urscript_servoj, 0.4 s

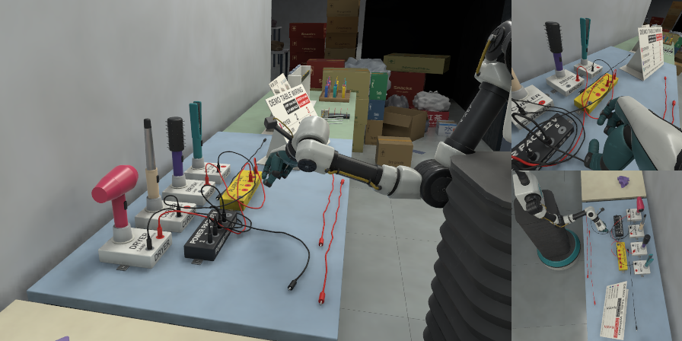R joints 19 -3 90 -38 -78 92, 553 -304 941, 48 5 -87, 11 -99 0, 14, tips 17 26 107, 18 68 108, 7 44 74, -10 41 66, -22 39 60. Torso joints 415. Base. Camera 525 799 1379, 4 -94 -34, -100 -4 0
servoj([0.3362, -0.0606, 1.5626, -0.6658, -1.3573, 1.5979])
rq_move(217)
set_thumb([0.017, 0.026, 0.107])
set_index([0.018, 0.068, 0.108])
set_middle([0.007, 0.044, 0.074])
set_ring([-0.010, 0.041, 0.066])
set_little([-0.022, 0.039, 0.060])
set_torso([0.415])
set_base([0.000, 0.000, 0.0000])

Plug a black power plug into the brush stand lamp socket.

servoj([0.3329, -0.0571, 1.5688, -0.6612, -1.3586, 1.5973])
rq_move(216)
set_thumb([0.017, 0.027, 0.107])
set_middle([0.007, 0.044, 0.075])
set_base([-0.014, -0.017, 0.0627])
